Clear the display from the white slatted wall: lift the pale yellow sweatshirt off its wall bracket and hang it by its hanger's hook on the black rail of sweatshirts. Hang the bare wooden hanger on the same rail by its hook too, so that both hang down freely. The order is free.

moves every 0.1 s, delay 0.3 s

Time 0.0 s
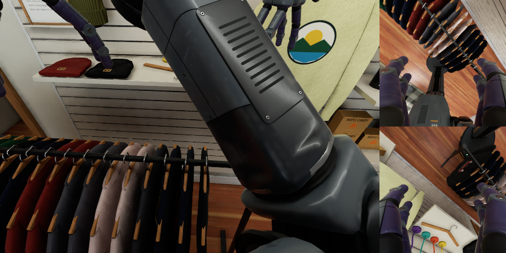C540 R561545397500600500424500435151t522413676i522587676m478587676r478413676e491497316 L437534334500600500576500565151t522588676i522412676m478412676r478588676e407488233

hold
R500498500 L500498500
R500492500e500492500 L500492500e500492500
R500484500e500484500 L500484500e500483500
R500478499e500479500 L500478499e500479500
R500474498e501479500 L500474498e501479501
R500475499e501479500 L500476499e501480500
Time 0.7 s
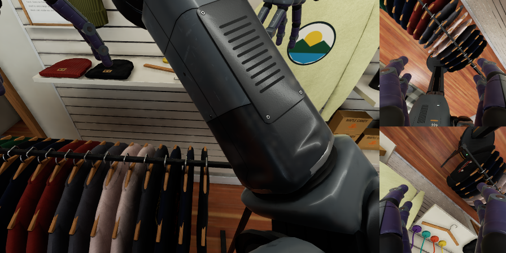C540 R561545397500600500424500435151t522413676i522587676m478587676r478413676e491497316 L437533334500600500576500565151t522588676i522412676m478412676r478588676e407488233

R500480500e500480500 L500480500e500480500
R500481501e500480500 L500481500e500480500
R500481501e500480500 L500480501e500480500
R500480500e500480500 L500480500e500480500
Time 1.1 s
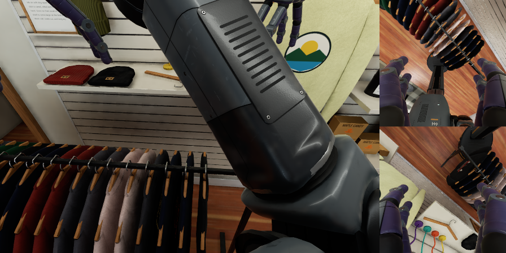C540 R561543397500600500424500435151t522413676i522587676m478587676r478413676e491497316 L437532334500600500576500565151t522588676i522412676m478412676r478588676e407488234

R500480499e500480500 L500480499e500480500
R500480499e500480500 L500481499e499480500
R500483499e499480500 L500483499e499480499
R500489500e498484500 L500489500e498483499
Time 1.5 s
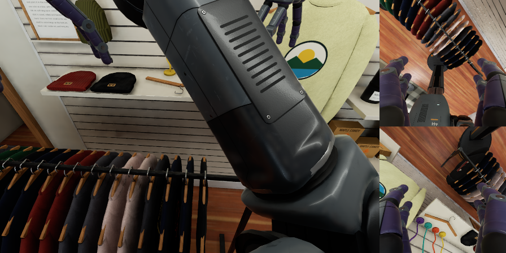C540 R561543397500600500424500435151t522413676i522587676m478587676r478413676e491498316 L437532334500600500576500565151t522588676i522412676m478412676r478588676e408489233

hold
hold
hold
hold
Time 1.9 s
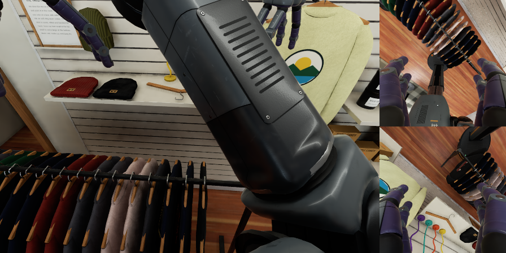C540 R561545397500600500424500435151t522413676i522587676m478587676r478413676e490497316 L437534334500600500576500565151t522588676i522412676m478412676r478588676e407488234

hold
R508495509506509501500t500506500i500494500m500494500r500506500
R515491519512519502500t500512500i500488500m500488500r500512500 L500499499
R518491523515522502500t500511500i500489500m500489500r500511500
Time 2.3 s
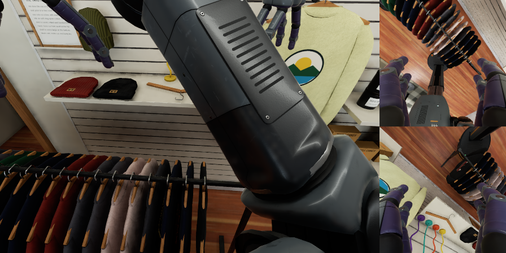C540 R561545397500600500424500435151t522413676i522587676m478587676r478413676e491497316 L437534334500600500576500565151t522588676i522412676m478412676r478588676e407488233

R519491524515522501500t500509500i500489500m500489500r500511500
R518491525515522501500t500506500i500489500m500489500r500511500
R516491524515522502500t500505500i500489500m500489500r500511500
R516491523515522502500t500505500i500489500m500489500r500511500
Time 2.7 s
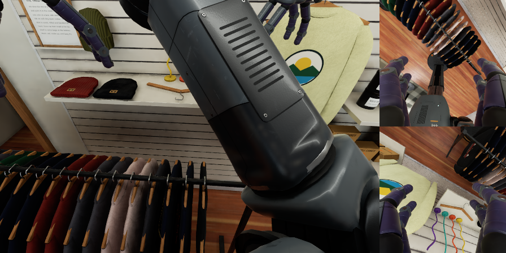C540 R567542406500599517409507458132t522424676i522575676m478575676r478425676e492498318 L437534334500600500576500565151t522588676i522412676m478412676r478588676e407488233

R517491524515521501500t500507500i500489500m500489500r500511500e498505503
R517491524516521501500t500508500i500491500m500491500r500509500
R517491524516522501500t500509500i500496500m500496500r500504500
R517491524515522501500t500509500i500497500m500497500r500503500
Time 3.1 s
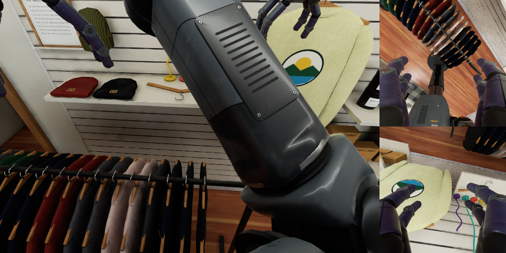C540 R576537419508592539401510497108t522433676i522560676m478560676r478440676e492501322 L437534334500600500576500565151t522588676i522412676m478412676r478588676e407488233

R516492525515522501500t500499500i500496500m500496500r500504500
R516492526515522501500t500506500i500482499m500482499r500518499
R515492526515522501500t500503500i500500499m500500499r500500499
R516492525515522501500t500511499i500491499m500491499r500509499
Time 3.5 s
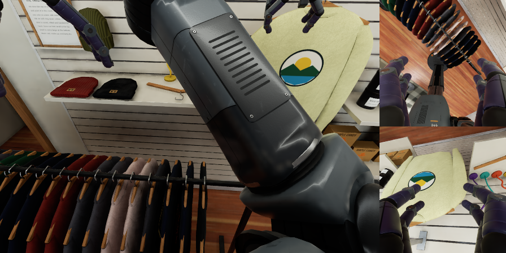C540 R583534428519583552404505527093t522443676i522555676m478555676r478445676e491504324 L437534334500600500576500565151t522588676i522412676m478412676r478588676e407488233

R516492525515522501500t500500499i500509500m500509500r500491500
R516491525516522501500
R516491526516522501500t500496500
R516492526515522501500
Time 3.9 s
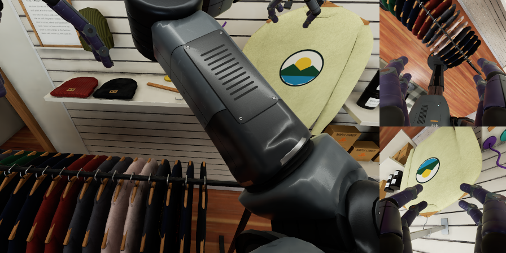C540 R591530440537572559419494558079t522449676i522547675m478547675r478453675e490512329 L437534334500600500576500565151t522588676i522412676m478412676r478588676e407488233

R516492526515521500500
R516492526515521501500
R515493524514520501500
R509496515509512500500
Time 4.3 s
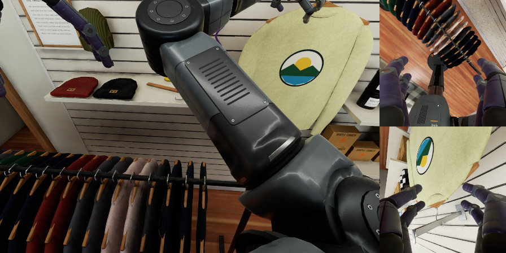C540 R600525453558557558446474580090t522445676i522554676m478554676r478446676e493524339 L437534334500600500576500565151t522588676i522412676m478412676r478588676e407488233

R503498505503504500500
hold
L499499497
hold
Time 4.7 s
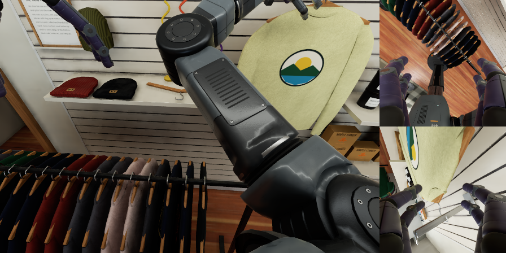C540 R604523459568551552462463585090t522445676i522554676m478554676r478446676e498530344 L437534334500600500576500565151t522588676i522412676m478412676r478588676e407488233

hold
R504508504
R509516507
R512518508
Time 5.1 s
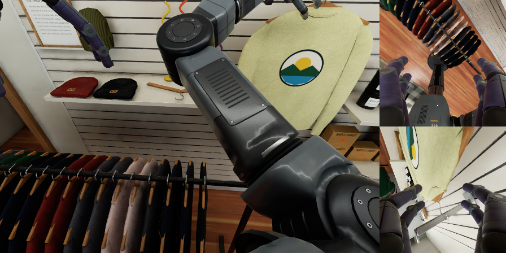C540 R604522459568551553462463585090t522445676i522554676m478554676r478446676e499530345 L437534334500600500576500565151t522588676i522412676m478412676r478588676e407488234

R512518508
R510517507
R509516506
R509517506
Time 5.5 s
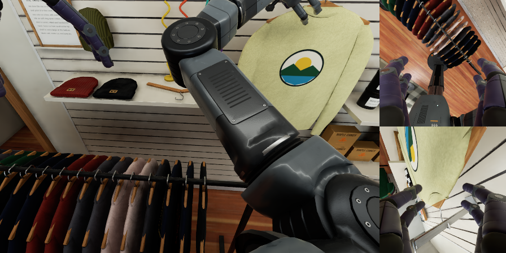C540 R608530462568551552462463585090t522445676i522554676m478554676r478446676e501533347 L437534334500600500576500565151t522588676i522412676m478412676r478588676e407488233

R509516507
R506509504
R502503501
hold
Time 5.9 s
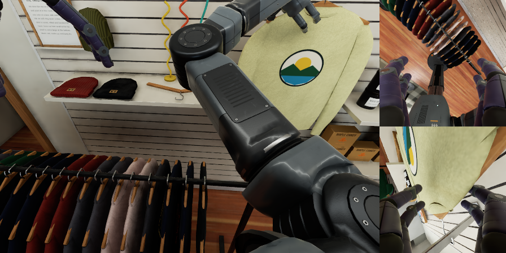C540 R613537466568551553462463585090t522445676i522554676m478554676r478446676e504536349 L437534334500600500576500565151t522588676i522412676m478412676r478588676e407488233

R499499499
hold
hold
Rt500505500i500495500m500495500r500505500
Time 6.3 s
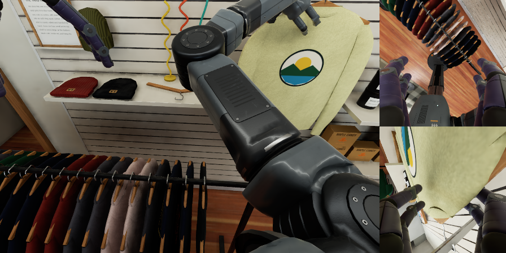C540 R613538466568551553462463585090t522445676i522554676m478554676r478446676e504536349 L437534334500600500576500565151t522588676i522412676m478412676r478588676e407488233

hold
Rt500505500i500495500m500495500r500505500
Rt500505500i500495500m500495500r500505500
Rt500505500i500495500m500495500r500505500
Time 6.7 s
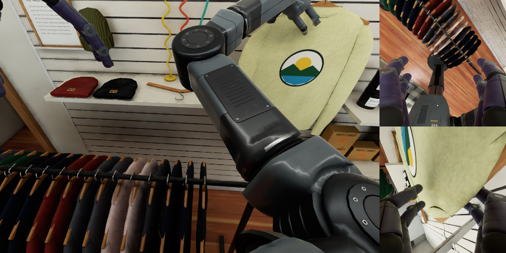C540 R613538466568551553462463585083t522449676i522551676m478551676r478449676e504536349 L437534334500600500576500565151t522588676i522412676m478412676r478588676e407488233

Rt500505500i500495500m500495500r500505500
Rt500505500i500495500m500495500r500505500
Rt500505500i500495500m500495500r500505500
Rt500505500i500495500m500495500r500505500
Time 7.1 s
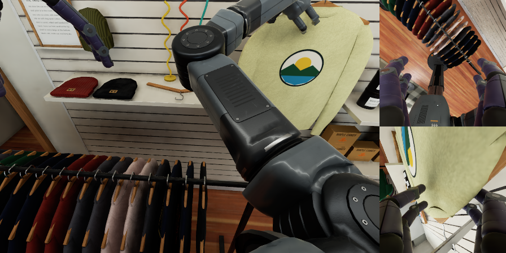C540 R613538466568551553462463585072t522454676i522546676m478546676r478454676e504536349 L437534334500600500576500565151t522588676i522412676m478412676r478588676e407488233

Rt500505500i500495500m500495500r500505500
Rt500505500i500495500m500495500r500505500
Rt500505500i500495500m500495500r500505500
Rt500505500i500495500m500495500r500505500
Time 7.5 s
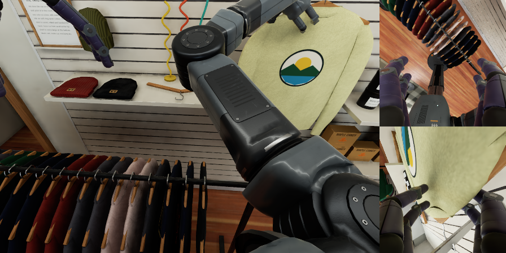C540 R613538466568551553462463585060t522461676i522540676m478540676r478460676e504536349 L437534334500600500576500565151t522588676i522412676m478412676r478588676e407488233

Rt500505500i500495500m500495500r500505500
Rt500505500i500495500m500495500r500505500
Rt500499500i500495500m500495500r500505500
Rt500498500i500495500m500495500r500505500
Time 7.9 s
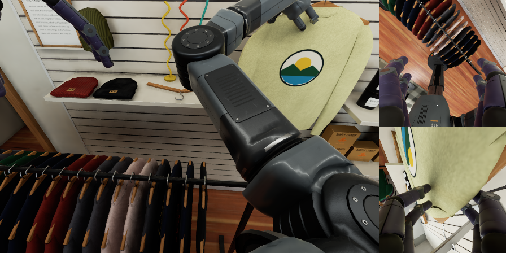C540 R613538466568551553462463585050t522466676i522535676m478535676r478465676e504536349 L437534334500600500576500565151t522588676i522412676m478412676r478588676e407488233

Ri500495500m500495500r500505500
Ri500495500m500495500r500505500
Ri500495500m500495500r500501500
Ri500499500m500495500
